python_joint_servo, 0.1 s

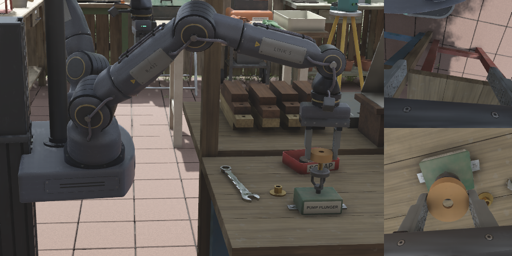R joints 16 43 1 56 -21 76 -87, 583 -406 141, 1 0 -100, -97 24 0, 52. L joints -39 -19 -6 124 -19 87 36, 227 191 265, 0 0 -100, 0 100 0, 110. Torso joints 538. Base. Camera -8 -1729 629, 19 94 -29, 98 -20 2
right.servo_j([0.283, 0.756, 0.023, 0.970, -0.361, 1.329, -1.525])
right.gripper.move(0.052)
left.servo_j([-0.675, -0.330, -0.103, 2.157, -0.325, 1.515, 0.632])
left.gripper.move(0.110)
torso.move(0.538)
base.move(0.000, 0.000, 0.000)

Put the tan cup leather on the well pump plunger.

right.servo_j([0.291, 0.769, 0.021, 0.992, -0.363, 1.293, -1.520])
right.gripper.move(0.050)
